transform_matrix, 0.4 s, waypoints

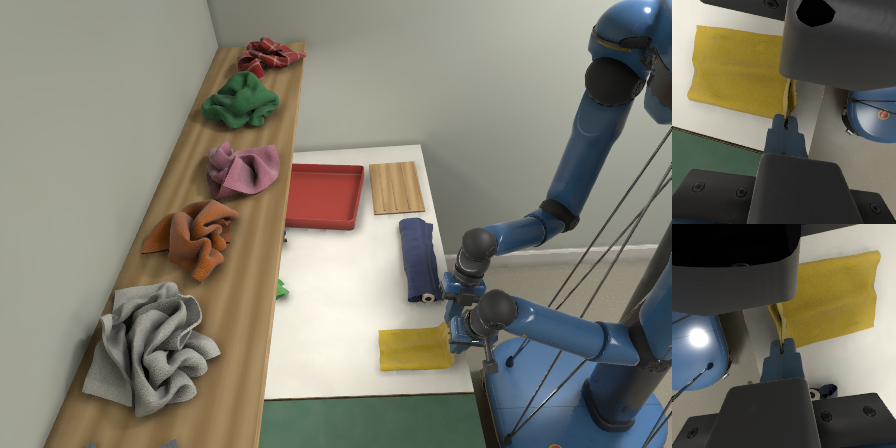R 432 40 839, 24 19 -95, 97 0 25, 2. L 433 123 839, 23 -24 -94, -97 0 -24, 2. Base. Camera 630 775 1855, 6 -73 -68, -100 -1 -8
right matrix: -0.048 0.969 0.241 0.432 0.981 0.001 0.193 0.040 0.186 0.246 -0.951 0.839; gripper: 0.002
left matrix: -0.056 -0.970 0.235 0.433 -0.970 -0.003 -0.243 0.123 0.236 -0.241 -0.941 0.839; gripper: 0.002
base: 0.000 0.000 0.000

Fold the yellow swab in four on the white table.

right matrix: -0.050 0.966 0.252 0.433 0.981 0.000 0.194 0.040 0.187 0.257 -0.948 0.837; gripper: 0.000
left matrix: -0.058 -0.968 0.245 0.433 -0.971 -0.003 -0.239 0.123 0.232 -0.252 -0.940 0.838; gripper: 0.000
